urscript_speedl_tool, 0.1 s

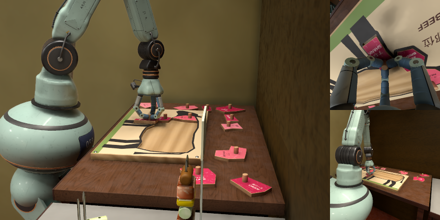R -53 390 1442, -1 100 -8, 95 4 31, 8, tips 0 -13 132, 10 6 132, -10 6 132. Base. Camera 424, 0 24 97, 100 0 0

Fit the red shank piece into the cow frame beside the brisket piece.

speedl(in_tool([0.001, -0.008, 0.022, -0.13, 0.27, 0.00]), a=5)
rq_move(255)
set_thumb([0.000, 0.000, 0.000])
set_index([0.000, 0.000, 0.000])
set_middle([0.000, 0.000, 0.000])
set_base([0.000, 0.000, 0.00])
